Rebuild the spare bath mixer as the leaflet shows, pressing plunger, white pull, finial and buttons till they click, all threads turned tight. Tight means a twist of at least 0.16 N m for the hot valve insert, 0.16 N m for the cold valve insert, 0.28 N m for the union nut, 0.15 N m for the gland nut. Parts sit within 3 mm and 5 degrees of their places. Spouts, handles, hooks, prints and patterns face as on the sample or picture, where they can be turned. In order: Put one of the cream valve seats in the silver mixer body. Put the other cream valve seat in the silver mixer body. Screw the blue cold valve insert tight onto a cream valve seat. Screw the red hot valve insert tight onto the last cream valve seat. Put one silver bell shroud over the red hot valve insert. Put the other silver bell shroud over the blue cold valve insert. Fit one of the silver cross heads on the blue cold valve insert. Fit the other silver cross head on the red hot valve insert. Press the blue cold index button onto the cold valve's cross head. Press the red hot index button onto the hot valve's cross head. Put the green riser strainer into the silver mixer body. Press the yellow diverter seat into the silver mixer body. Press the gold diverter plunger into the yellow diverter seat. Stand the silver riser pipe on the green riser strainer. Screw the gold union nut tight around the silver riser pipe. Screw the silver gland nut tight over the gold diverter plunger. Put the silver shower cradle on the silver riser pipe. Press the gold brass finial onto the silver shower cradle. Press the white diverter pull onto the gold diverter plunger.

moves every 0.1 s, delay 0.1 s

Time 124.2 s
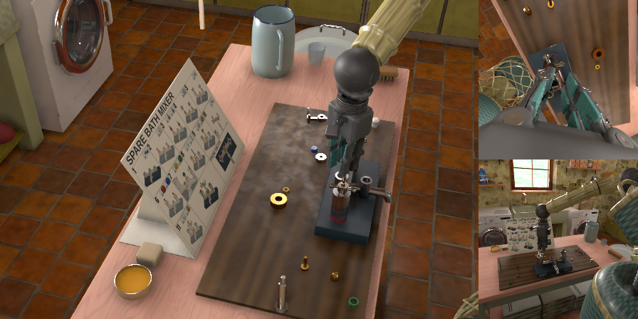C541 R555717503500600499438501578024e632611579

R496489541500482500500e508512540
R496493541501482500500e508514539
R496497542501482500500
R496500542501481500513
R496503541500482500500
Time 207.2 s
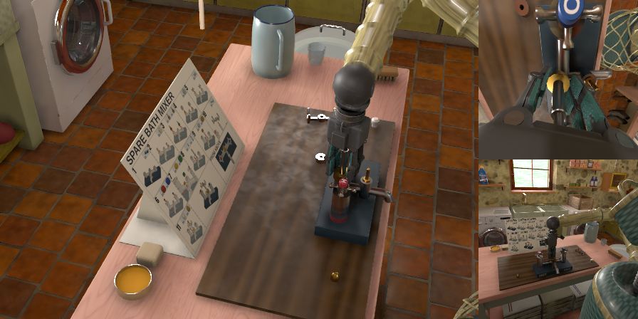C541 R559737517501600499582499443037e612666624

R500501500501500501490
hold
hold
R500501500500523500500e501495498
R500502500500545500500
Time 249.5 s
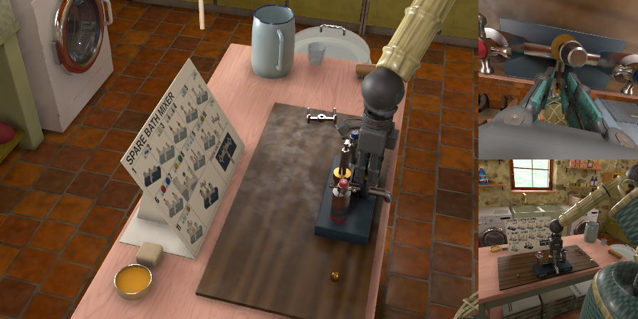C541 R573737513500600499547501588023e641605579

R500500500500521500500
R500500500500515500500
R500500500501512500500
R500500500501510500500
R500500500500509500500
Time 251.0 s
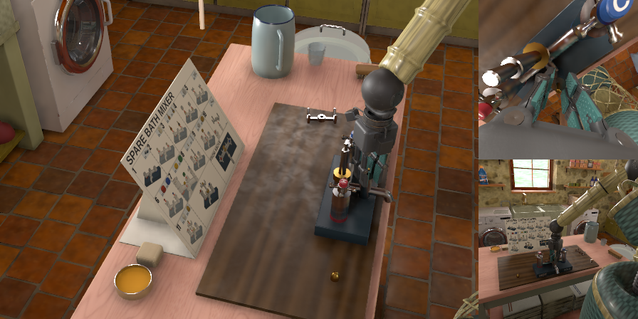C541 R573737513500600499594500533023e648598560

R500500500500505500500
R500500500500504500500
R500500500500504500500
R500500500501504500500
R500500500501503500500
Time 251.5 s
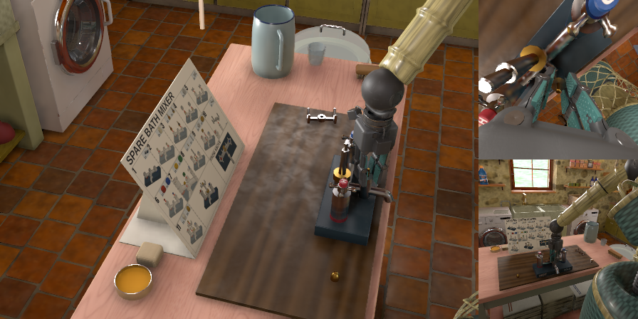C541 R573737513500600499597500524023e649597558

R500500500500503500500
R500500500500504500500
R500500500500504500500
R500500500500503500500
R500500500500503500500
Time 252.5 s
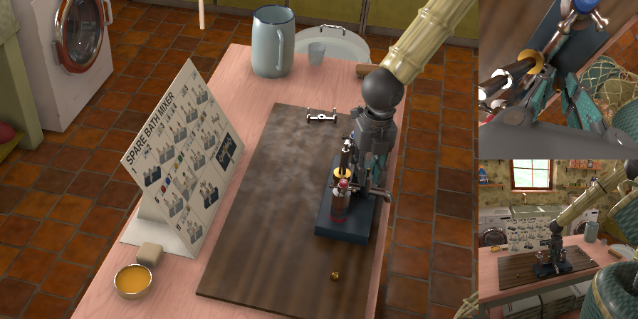C541 R573737513500600499599500513023e650596554

R500500500500503500500e500499499
R500500500500504500500e500500498
R500500500500504500500e501500496
R500500500500504500500e501499496
R500500500501504500500e501499496
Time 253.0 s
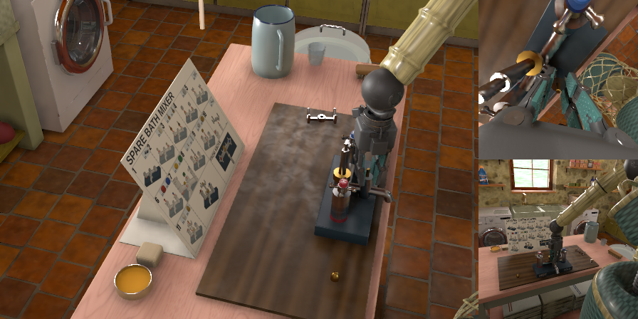C541 R573737513500600499600500507022e650596553

R500500500501503500500e501499496
R500500500500503500500
R500500500500504500500
R500500500500504500500
R500500500500504500500
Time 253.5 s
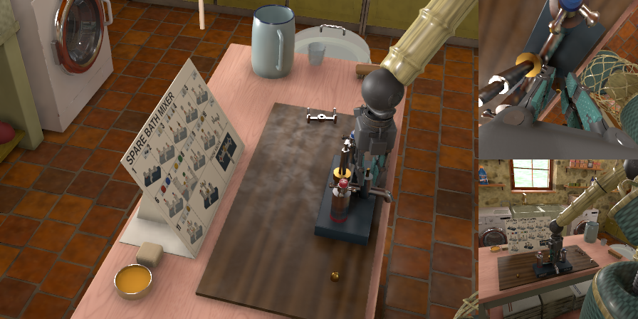C541 R573737513500600499600500501022e651596551

R500500500500504500500
R500500500500504500500
R500500500500504500500
R500500500500499500500
hold
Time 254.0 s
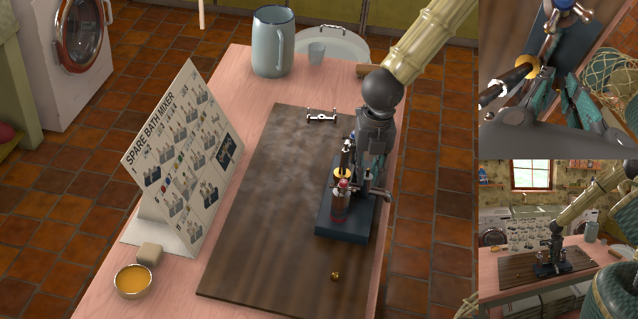C541 R573737513500600499600500495022e651595550

hold
hold
hold
R500500500500503500500
R500500500500505500500
R500500500500506500500
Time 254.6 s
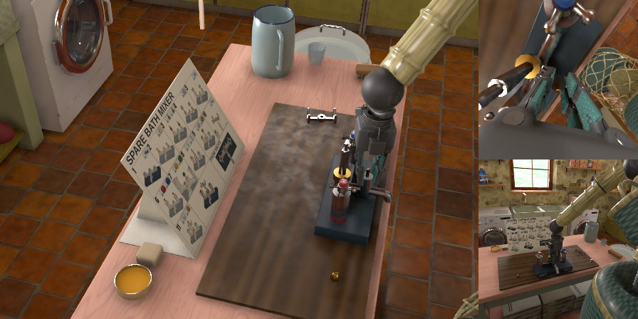C541 R573737513500600499600500496022e651595550

R500500500500506500500
R500500500500505500500
R500500500500503500512
hold
hold
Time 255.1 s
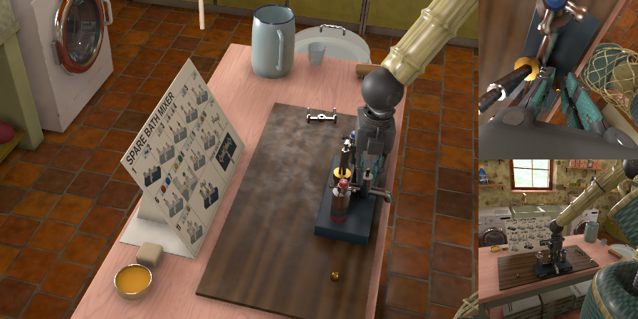C541 R573737513500600499599500489026e652595548

hold
hold
hold
R500489500
R500477500501499500500
R501465500500492501500e520493516
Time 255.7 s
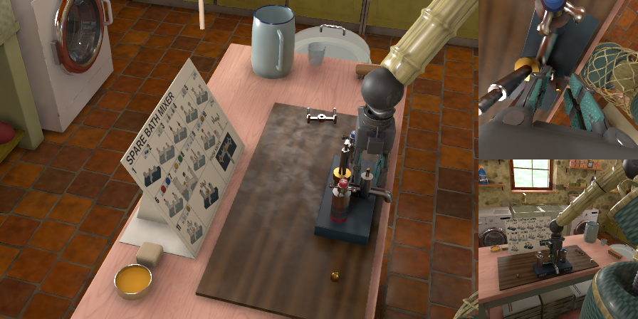C541 R573736513500600499599500488035e653595548

R500458502500485500500e521494529
R498454512500481500500e520497539
R495455523500479500500
R494465535500477499500
R492477545500477499500e506510554
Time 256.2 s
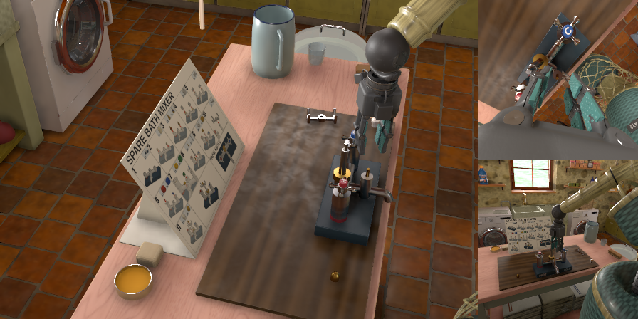C541 R572714518499600499599501514035e664592564

R490492551500478500500e501514554
R489502553501478500500e498518553
R490511553501477500500
R491516552501477500500
R491519551501477500500e495523545
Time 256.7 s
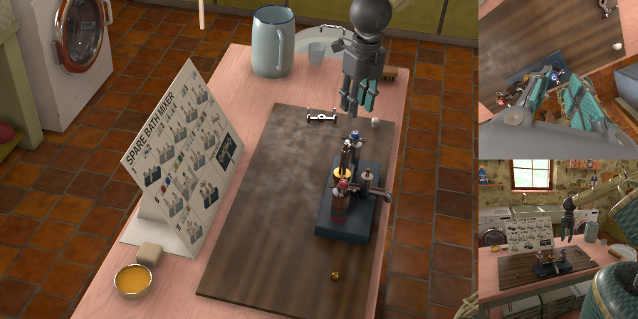C541 R567710544500600499584501554035e665600593

R491522549501478500500e494526545
R491525549500478500500e494528543
R491528548501478500500e495529540
R492529546501477500500
R492531543501477500500
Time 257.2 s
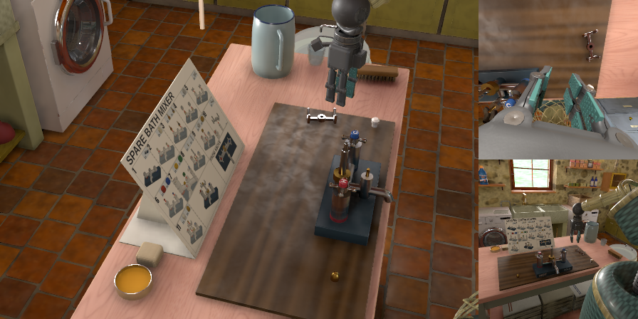C541 R562722571500600499555501584035e662615617

R492533541500478501500e495531533
R493536539500478501500e495533532
R494535533501480500500e494529526
R495533525501483500500
R497526514501487501500
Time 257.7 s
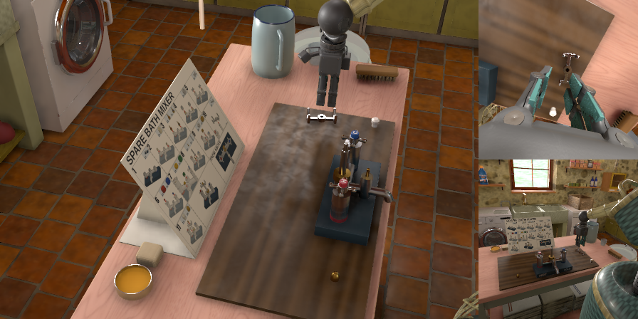C541 R558740593500600499516501599035e659632634

R499518507501491501500
R500509502
R500503500500499500500
hold
hold
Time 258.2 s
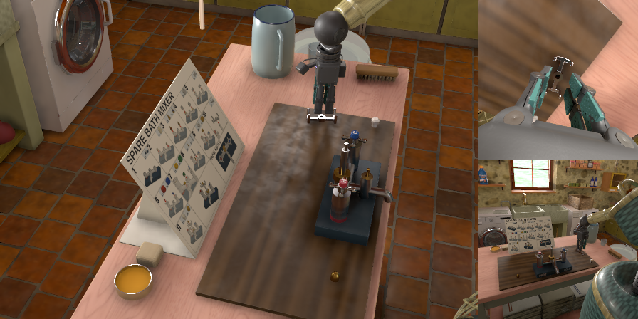C541 R557749598500600499502501600035e657637638

R500510499
R500520499e491507501
R500523499e491508502
R500517499e493506501
R501510499
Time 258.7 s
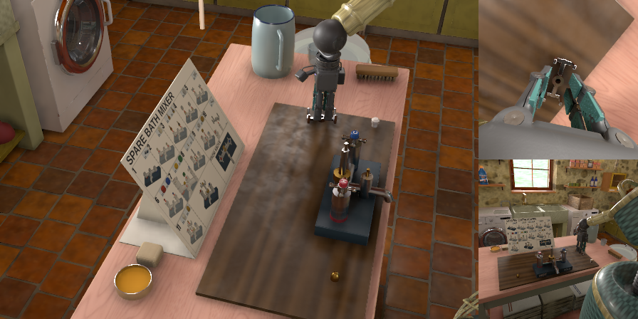C541 R557756598500600499502501600035e654639638

R501504499
hold
R500500500
R500500500500500500465
hold
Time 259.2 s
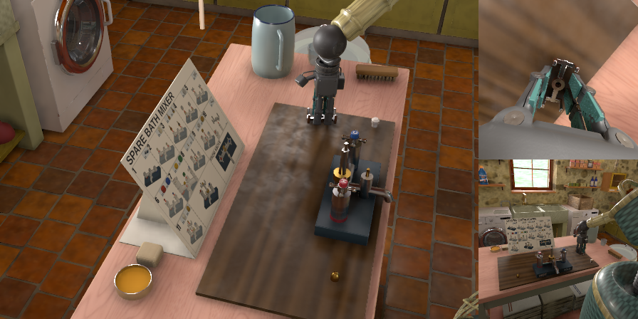C541 R557759598500600499502501600035e653640638

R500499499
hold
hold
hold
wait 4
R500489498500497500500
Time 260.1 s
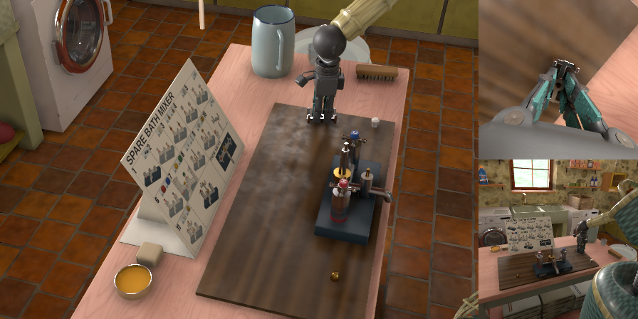C541 R557759598500600499502501600017e653640638

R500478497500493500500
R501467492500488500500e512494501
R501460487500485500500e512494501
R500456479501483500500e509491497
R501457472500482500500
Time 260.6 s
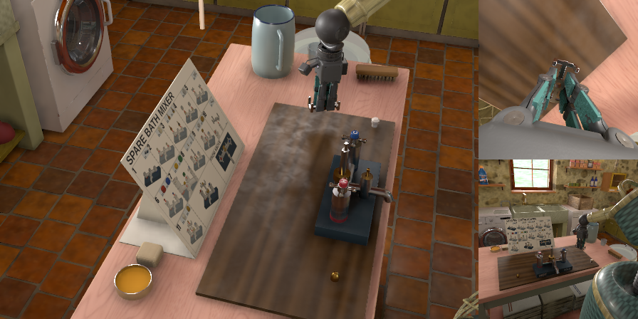C541 R557744594500600499483501599017e658638639

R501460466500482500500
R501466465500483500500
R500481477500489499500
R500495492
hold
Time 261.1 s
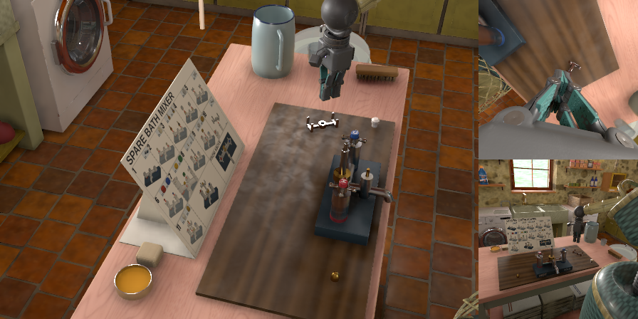C541 R558727579500600500457500591000e658631634

R500500501500500500500
R500505508500502500500
R499514518500505500536
R498530524500507500500
R498543523500509500500e493515510
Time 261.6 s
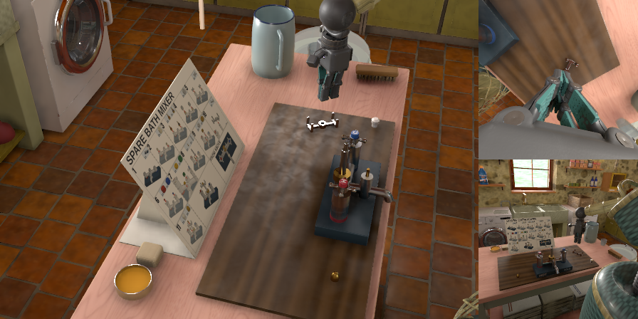C541 R557732584500600500462500592008e659633635

R499543514500508500500e490515508
R500533506500506500500e491509503
R501519501
hold
hold
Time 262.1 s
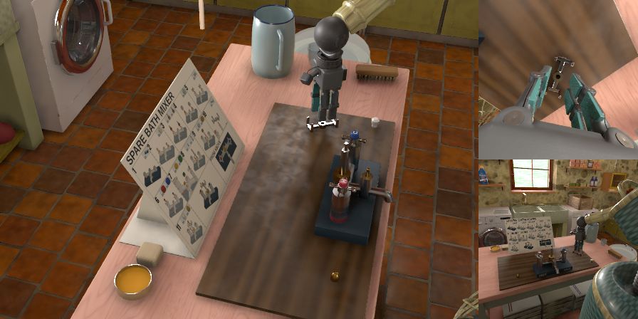C541 R557749590501600499472501596036e654638637

R500499500
hold
hold
R500510499500501500500
R500521499
R499523500
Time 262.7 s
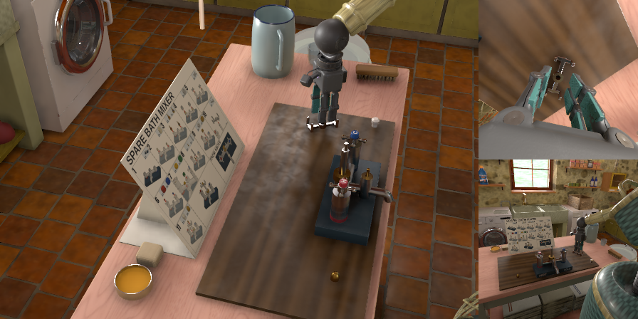C541 R557752590501600499472501596036e653639637

R500517500e494506502
R501510500e497505503
R500505500e499502501
hold
R500500499
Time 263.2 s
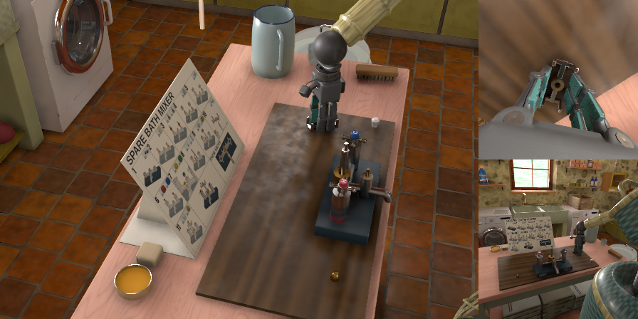C541 R557759590501600499472501596036e650641637

R501499499500501501464
hold
R500499500500500500500
hold
hold
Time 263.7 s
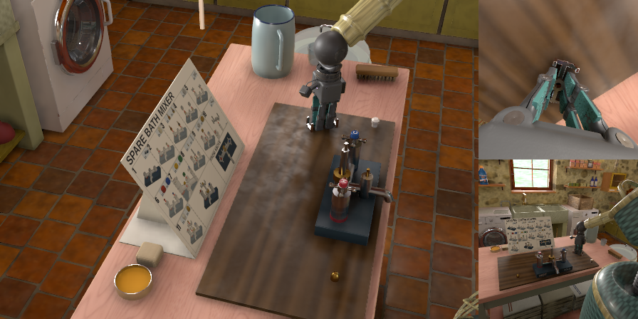C541 R557759590500600499473501596017e650641637

hold
R500489498500497500500
R500477497500494500500e508496502
R501465492501490500500e511493501
R501458486500487500500e511491498
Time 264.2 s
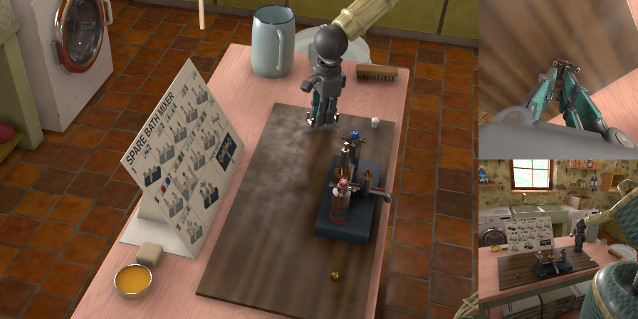C541 R557752589500600499467501594017e652640638

R500455478500485500500e508488494
R500454471500484500500e504487491
R501458465500484500500e500486488
R501462461500485500500e496486485
R502466457500484499500e492487483
